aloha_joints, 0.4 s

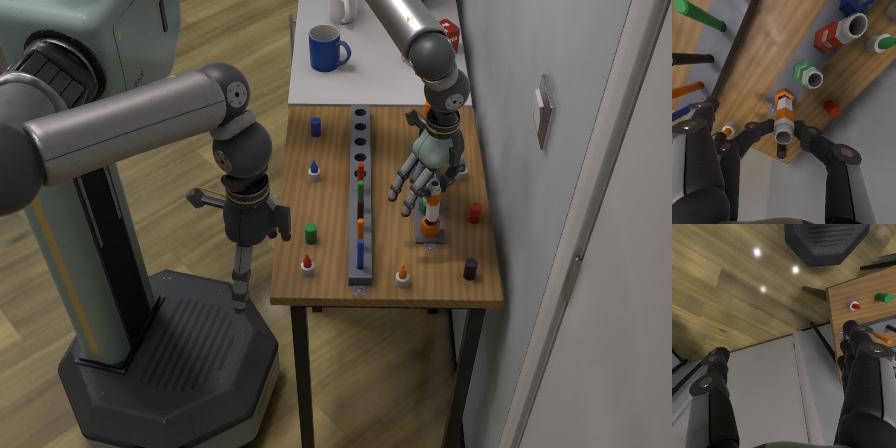R joints 139 57 -128 128 -79 23 64, 418 -301 261, 0 0 -100, 0 100 0, 126, tips 0 -75 145, 23 74 147, 0 74 147, -23 74 147. L joints 103 5 -123 64 -67 25 14, 637 71 126, 0 1 -100, 73 69 0, 16, tips 0 18 144, 23 -79 145, 0 -16 146, -23 -78 145. Torso joints 692. Base. Camera 734 -1008 1156, -18 66 -73, 97 25 -1
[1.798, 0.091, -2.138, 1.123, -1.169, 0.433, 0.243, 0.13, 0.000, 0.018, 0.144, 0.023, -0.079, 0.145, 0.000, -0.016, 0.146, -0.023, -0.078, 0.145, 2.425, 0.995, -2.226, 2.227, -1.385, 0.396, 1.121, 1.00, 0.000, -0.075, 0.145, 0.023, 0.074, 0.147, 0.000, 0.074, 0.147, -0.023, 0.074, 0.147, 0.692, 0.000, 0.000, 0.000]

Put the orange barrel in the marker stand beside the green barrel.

[1.782, 0.084, -2.146, 1.094, -1.167, 0.455, 0.225, 0.01, 0.000, 0.000, 0.136, 0.023, -0.078, 0.145, 0.000, 0.010, 0.133, -0.023, -0.078, 0.145, 2.425, 0.995, -2.226, 2.227, -1.385, 0.396, 1.121, 1.00, 0.000, -0.075, 0.145, 0.023, 0.074, 0.147, 0.000, 0.074, 0.147, -0.023, 0.074, 0.147, 0.692, 0.000, 0.000, 0.000]
